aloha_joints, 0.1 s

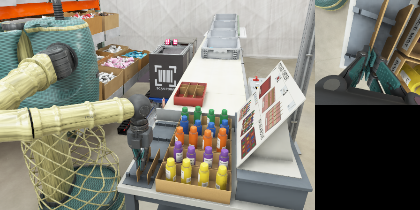R joints 99 98 72 130 -97 -83 -42, 453 -514 56, 0 1 -100, 96 -27 0, 2. Torso joints 570. Base. Camera 522 -1269 631, -1 91 -41, 100 0 -2
[1.724, 1.716, 1.255, 2.275, -1.689, -1.456, -0.732, 0.02, 0.570, 0.000, 0.000, 0.000]

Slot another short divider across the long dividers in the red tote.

[1.752, 1.721, 1.286, 2.283, -1.654, -1.505, -0.732, 0.00, 0.570, 0.000, 0.000, 0.000]
